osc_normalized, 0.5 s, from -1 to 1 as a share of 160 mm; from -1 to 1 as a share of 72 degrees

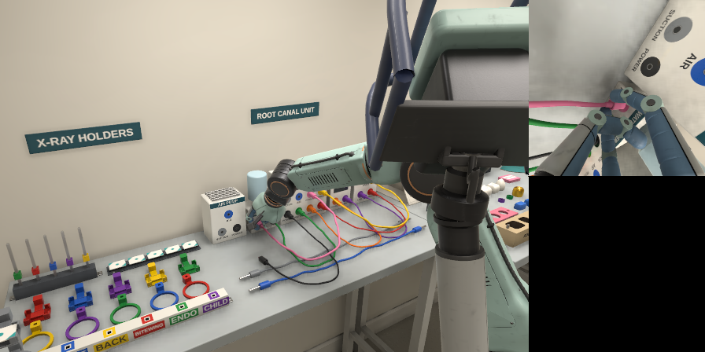R 639 161 43, 61 -2 -79, 79 0 62, 26, tips 0 28 101, 14 -10 142, -15 -11 140. Base. Camera -198 583 553, 83 -44 -36, -47 -88 -2

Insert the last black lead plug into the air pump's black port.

[-0.003, 0.001, 0.001, 0.000, 0.000, 0.000, 0.55, 0.000, 0.000, 0.000, 0.035, 0.095, 0.030, -0.033, 0.097, 0.037, 0.000, 0.000, 0.000]
